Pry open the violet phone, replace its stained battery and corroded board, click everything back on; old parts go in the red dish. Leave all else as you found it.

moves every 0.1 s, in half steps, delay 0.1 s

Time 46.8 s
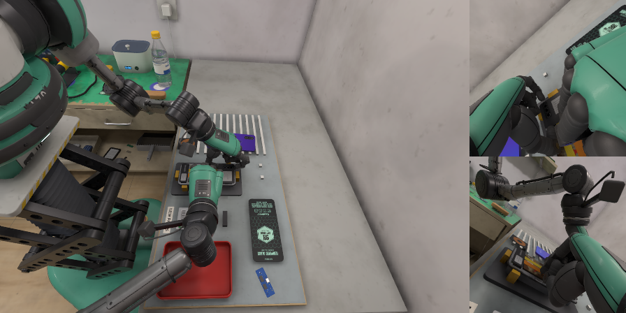C549 R487618338498576564497435576000t521544581i517547624m506544574r490540566l478538560e423600242 L503623349500600499400500497030t515484607i516422608m507457574r490460566l478461560e422607405

R500512498
R500510498
R500514498
Lt501501500
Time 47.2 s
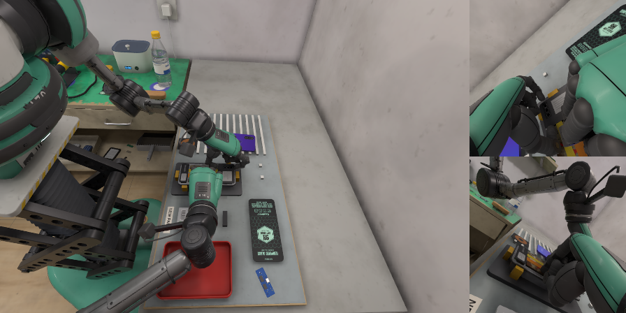C549 R487620337498576565497435576000t521544581i517549625m506544574r490540566l478538560e422600242 L503623349500600499400500497030t515484607i516422608m507457574r490460566l478461560e422607405

R500512500
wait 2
Lt501495500i500505500
hold
Ri501496499
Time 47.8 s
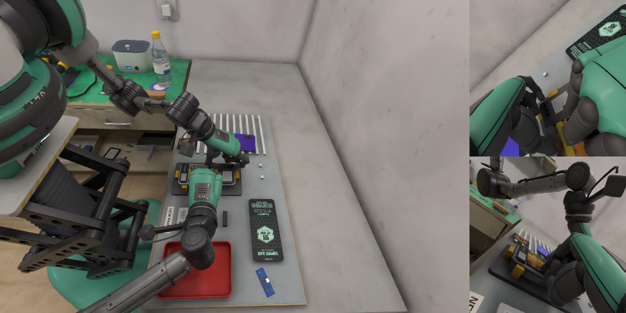C549 R487620337498576565497435576000t521544581i517551625m506544574r490540566l478538560e422600242 L503623349500600499400500497028t515483607i516424608m507457574r490460566l478461560e422608405

Lt500499499i500502499
Ri501495498 L500504500t500498499i500503499m500500498r500500498l501500498
Ri501493498 Lt501497499i501504499m500500497r500500497
Lm500500497l501500497
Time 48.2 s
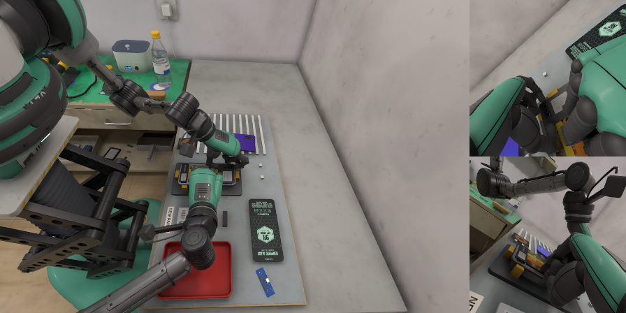C549 R487620337498576565497435576000t521544581i517551625m506544574r490540566l478538560e422600242 L503623349500600499400500497026t516481606i516425607m507457573r490460565l479461559e422608405

Ri501495498 Lm500500497r500499498
Ri501493498
hold
Ri500494498
Ri501492497 L500502500500500498500
Ri501491497 L500500500501500494500r500500499l500499499
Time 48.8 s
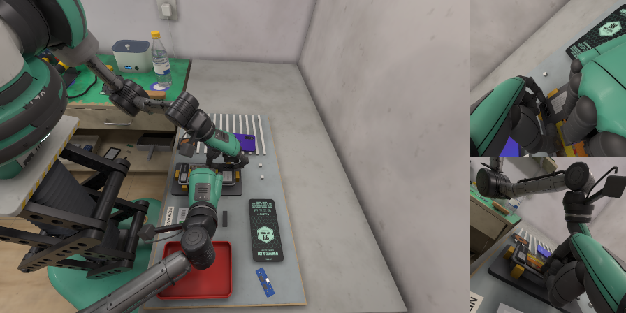C549 R487620337498576565497435576000t521544581i517550625m506544574r490540566l478538560e422600242 L503623349500600499400500497025t516481606i517425607m507457569r490459562l479461556e422608405

L500498500502500489500
L500498500501500487500
Ri502491496 L500496500499500488500
Ri502491496 L500498498499500488500
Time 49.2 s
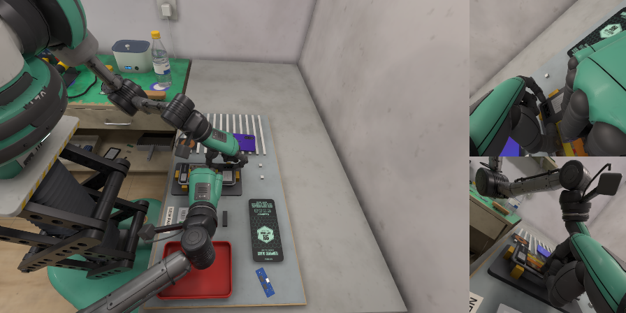C549 R487620337498576565497435576000t521544581i517549625m506544574r490540566l478538560e422601242 L503623349507600500400507497025t517481606i517425608m507457569r490459562l479460555e420608406

Ri502490496 L500498498501500487500
Ri501493497 L500496500502500489500
hold
Ri501492497 L502496502499500504500
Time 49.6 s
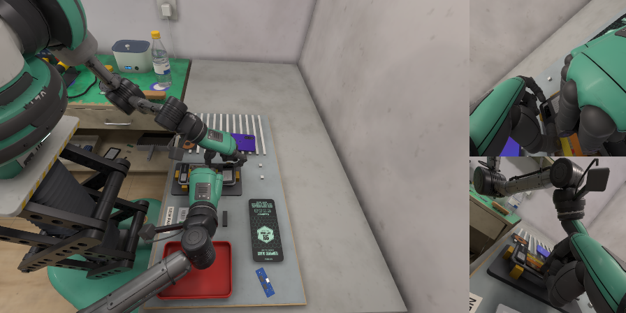C549 R487620337498576565497435576000t521544581i517550625m506544574r490540566l478538560e422601243 L503622349515599500401515497025t517481606i517425608m507457569r490459562l479460555e418608408

Ri501493498 L502494502498500511500
Ri502488495 L504492499499500515500t499496499i500505498m500500499
Ri502488495 L504492499500500518500
Ri502488495 L504488499500500518500
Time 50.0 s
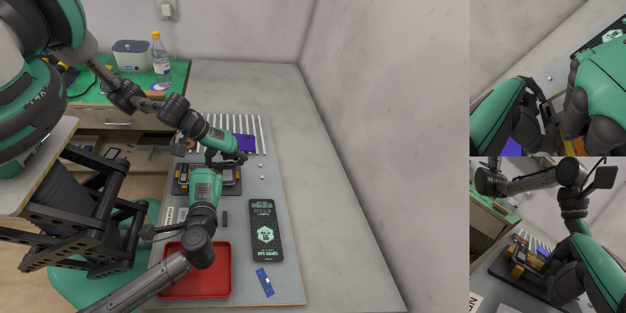C549 R487620337498576565497435576000t521544581i517550625m506544574r490540566l478538560e422601243 L503621349508600500400508497025t516481606i516425607m507457569r490459562l479460555e421608406

Ri502490496 L502490500499500513500
L500496500499500506500
Ri502490496 L500500500
Ri502489495
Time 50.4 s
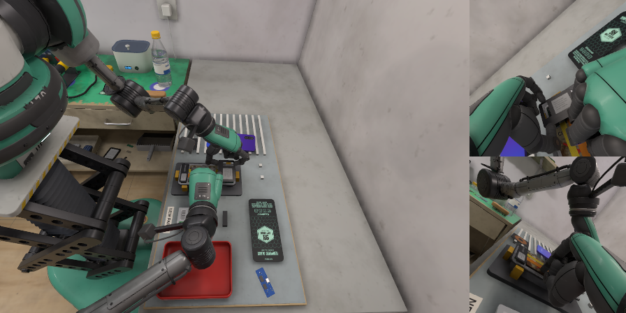C549 R487620337498576565497435576000t521544581i517550625m506544574r490540566l478538560e422601243 L503619349500600499400500497025t516481606i516425607m507457569r490459561l479460555e424607404

Ri502488495
hold
Ri501489495 L501500504
Ri501485494 L500496520
Ri502485493 L499494543t500496500r500500499
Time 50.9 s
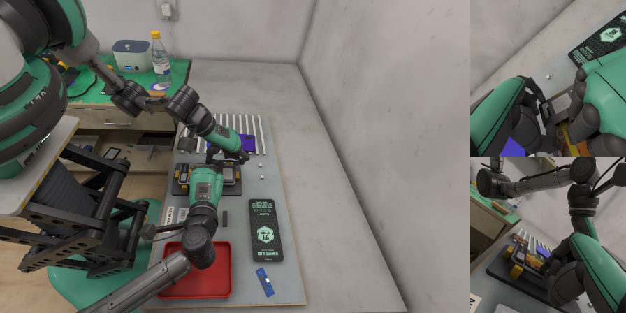C549 R487620337498576565498435576000t521544581i518550625m506544574r490540566l478538560e422601243 L503619350500600499400500497025t516481606i516425607m507457569r490459561l479460555e424607404

Ri501487494 L501498571
Ri501486493 L501500592
Ri503485494 L499500602
L499500602e464480569
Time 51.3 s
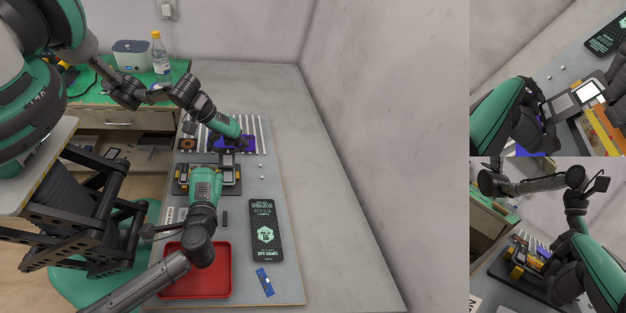C549 R487620338498576565497435576000t521544581i518549625m506544574r490540566l478538560e422601243 L503619366500600499400500497025t516481607i516426607m507457569r490459561l479460555e417606416

Ri501486494 L501500600500502500500l500500499
Ri502489494 L501500602
L499500602
Ri501488494 L499502600
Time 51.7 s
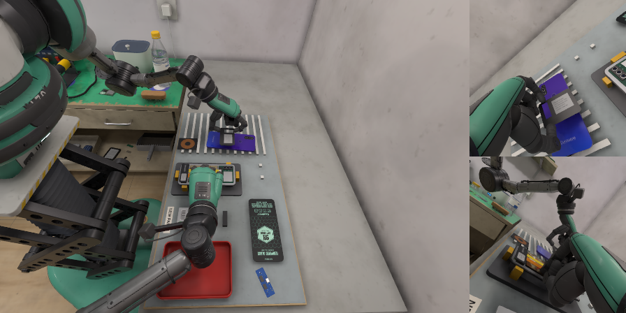C549 R487620338498576565497435576000t521544581i520546624m506544574r490540566l478538560e422600243 L503619388500600499400500498025t516481607i516426607m507457569r490459561l478460555e408600430

L499510598502500500500
Ri499489495 L499522590
L501534561
Ri502489495 L502538528
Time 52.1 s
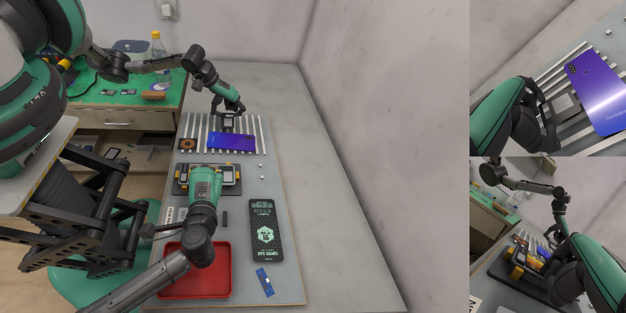C549 R487620338498576565497435576000t521544581i517546624m506544574r490540566l478538560e422600243 L502622408500600499400500498025t516481607i516426607m507457569r490459561l478460555e401596436

Ri502490495 L502524508
L500508500
Ri501489495
Ri501490496
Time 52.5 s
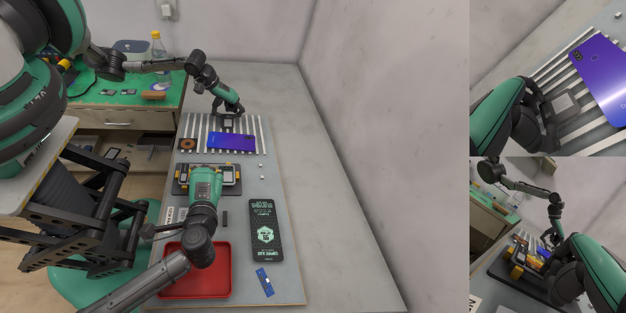C549 R487620338498576565497435576000t521544581i518547624m506544574r490540566l478538560e422600243 L503626410500600500400500498025t516481607i516426607m507457569r490459561l478460555e399596436

Ri501491496
Ri501489495 L502502500500502500500
Ri502488495 L502504500
Ri503486494 L504508499
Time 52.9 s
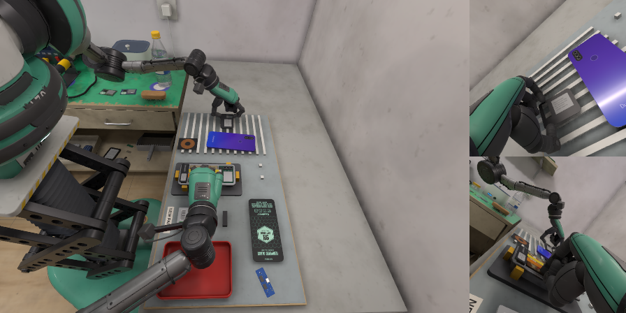C549 R487620337498576565497435576000t521544581i517547624m506544574r490540566l478538560e422600243 L503626410500600500400500499025t516481607i516426607m507457569r490459561l478460555e399596436

Ri503487494 L506510499
Ri501489494 L504508499
L502506500i500503500m500499499
Ri503488494
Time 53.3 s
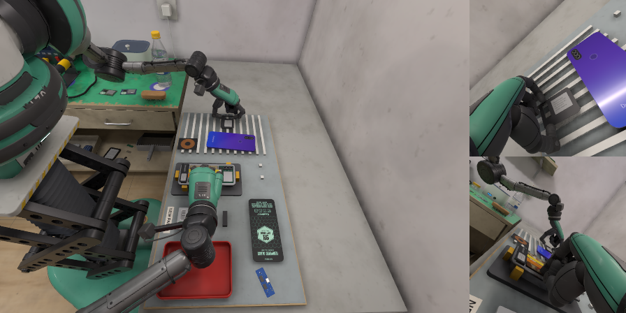C549 R487620338498576565497435576000t521544581i517547624m506544574r490540566l478538560e422600243 L503627410500600499400500499025t515481607i516426607m507457569r490459561l478460555e399597436

Ri502488495
Ri503487495
hold
Lt501498499i500502499
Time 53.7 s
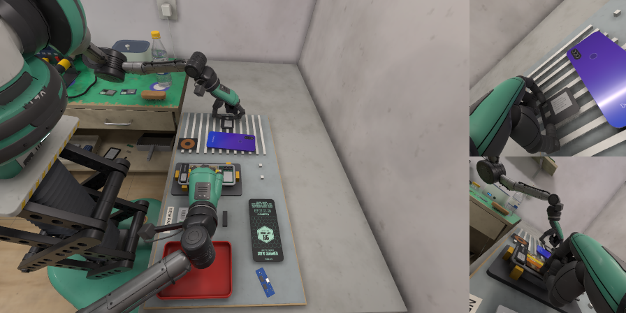C549 R487620338498576565497435576000t521544581i517546624m506544574r490540566l478538560e422600243 L503628410500600500400500499025t515481607i516426607m507456568r490459561l478460555e399597436

Ri503489495 Lt501500500i500501500
Lt499501500i500499500
Lt500502500i500498500
Ri501492496 Lt500503501i500497500
hold
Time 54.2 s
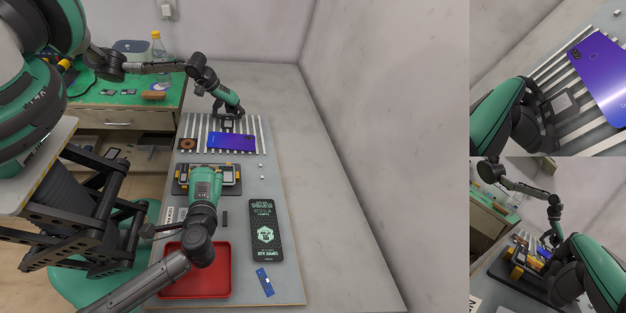C549 R487620338498576565497435576000t521544580i518545623m506544574r490540566l478538560e422600243 L503628410500600500400500499026t515482607i516425607m507456568r490459561l478460555e399597436

Ri502490495 Li500497500
Ri503488495 Li499499500m500501503r500500502l500500502
Ri502488495 Lm500501505r500501503l501501503
Ri503488495 Lt501500499m500500505l501502503
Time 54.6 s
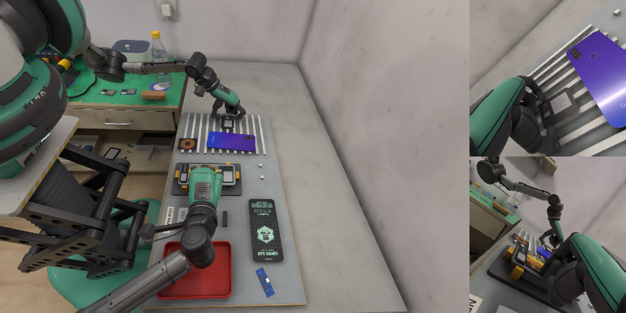C549 R487620337498576565497435576000t521544581i517547624m506544574r490540566l478538560e422600243 L503628410500600500400500499030t515484608i516422607m507456568r490459561l478460555e399597436

Ri501490495 Lr500500502l500501503
Lm500500502r500500502l500500502
Ri501491496 Lt500501500r500500502
Ri502489495
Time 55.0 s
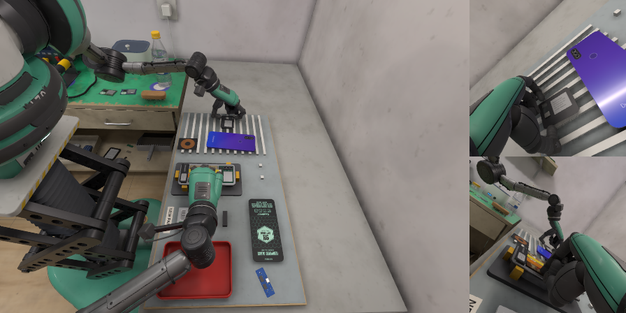C549 R487620338498576565497435576000t521544581i517547624m506544574r490540566l478538560e422600243 L503628410500600500400500499030t516484607i516422607m507456573r490460564l479461559e399597436

Lr500500501
Ri503487494 L502502500
hold
Ri503486494
Ri504486494
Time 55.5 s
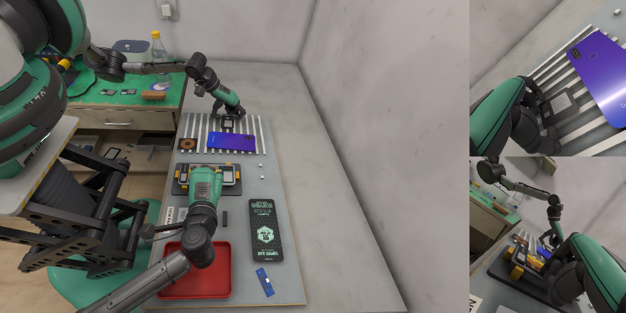C549 R487620338498576565497435576000t521544581i517547624m506544574r490540566l478538560e422600243 L503628410500600500400500499030t516485607i516422607m507457574r490460566l479461559e399597436

Ri503487494
Ri502489495 L502498500t500497499i500503500
L501480496t501492499i501508500
Ri502490495 L497462488t500493500i500503500
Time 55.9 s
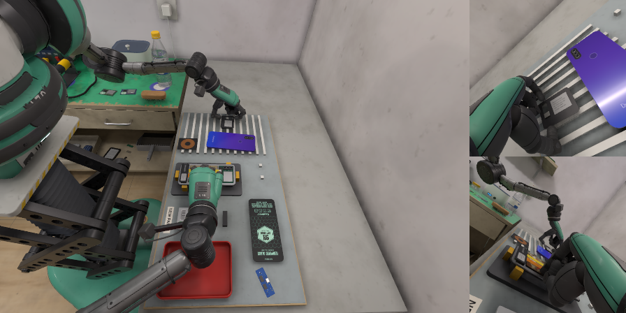C549 R487620338498576565497435576000t521544581i518546624m506544574r490540566l478538560e422600243 L503627410500600500400500499028t516483607i516424607m507457574r490460566l479461559e400597436

L484456463500498500500t500496499i500504499m500500499r500500499l500500499
L470460435t500502500i500502500m499500500r499500500l500500501
Ri501487494 L462476418t501499500i501504501
Ri501488494 L460492410500500502500i501504501m500500501r500500501l500500501
